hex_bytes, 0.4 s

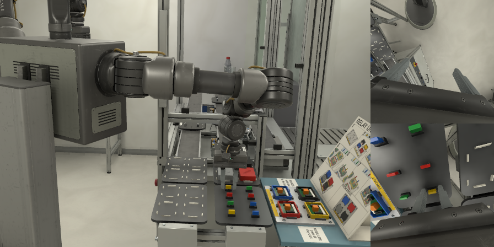R 161 559 1252, 0 100 0, -100 0 5, 29. L -432 161 1590, 0 100 0, -84 0 54, 110. Base. Camera 598, 1 26 97, 100 -2 0

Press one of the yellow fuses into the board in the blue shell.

804807806800800800FFF800800800800800800000800800800
